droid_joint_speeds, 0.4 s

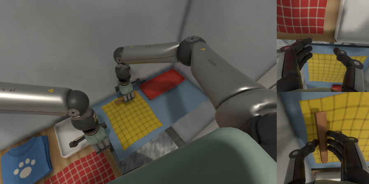R joints 82 24 -101 78 -73 -6 -44, 579 -138 54, 2 0 -100, -99 -15 -2, 20, tips 0 -20 144, 23 18 146, 0 18 146, -23 18 146. L joints 98 16 -119 123 -63 -8 22, 364 64 89, 0 0 -100, 99 16 0, 56, tips 0 38 145, 23 -36 147, 0 -36 147, -23 -36 147. Torso joints 785. Base. Head -23 52. Camera 125 -29 704, 56 -24 -79, -39 -92 0

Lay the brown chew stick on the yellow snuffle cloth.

[-0.10, -0.29, -0.06, -0.44, 0.11, 0.04, -0.13, 0.95, 0.000, 0.000, 0.000, 0.000, 0.000, 0.000, 0.000, 0.000, 0.000, 0.000, 0.000, 0.000, 0.00, 0.00, 0.00, 0.00, 0.00, 0.00, 0.00, 0.55, 0.000, 0.000, 0.000, 0.000, 0.000, 0.000, 0.000, 0.000, 0.000, 0.000, 0.000, 0.000, 0.001, 0.000, 0.000, 0.000, 0.00, 0.00]
